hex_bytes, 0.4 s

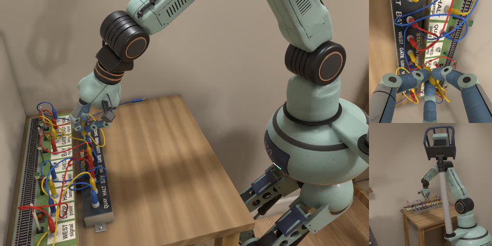R -233 453 673, -47 88 6, -87 -47 12, 5, tips 0 -10 145, 10 5 146, -10 5 146. Base. Camera 612, 0 55 83, 100 0 0

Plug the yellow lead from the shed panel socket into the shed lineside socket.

899AE19D77FD7F7805FFF8007F3806800800800800800800800800800
